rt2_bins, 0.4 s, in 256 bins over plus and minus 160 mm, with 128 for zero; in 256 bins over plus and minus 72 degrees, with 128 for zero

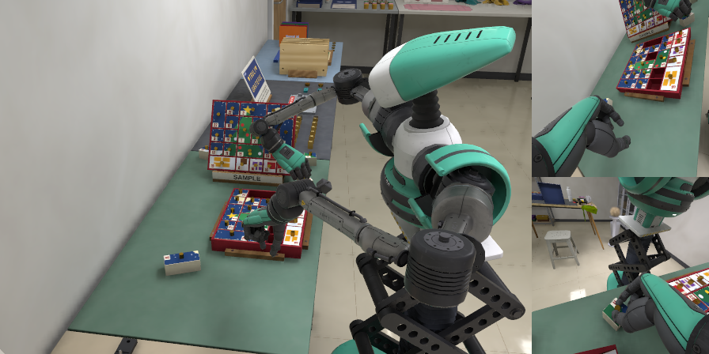R 275 -408 49, -39 -28 -88, -59 81 0, 1, tips 15 34 124, 16 58 125, 7 44 73, -10 40 65, -21 39 58. L 443 101 130, 0 0 -100, -57 82 0, 10, tips 15 -29 125, 15 -65 125, 7 -44 74, -10 -40 66, -21 -39 59. Base. Camera 533 1078 826, -8 -88 -46, -100 9 0

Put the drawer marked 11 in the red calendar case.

0 128 128 157 128 128 128 255 128 130 128 128 127 128 128 128 126 128 129 126 128 129 126 128 128 128 128 128 128 229 128 128 128 128 128 128 128 128 128 128 128 128 128 128 128 128 128 128
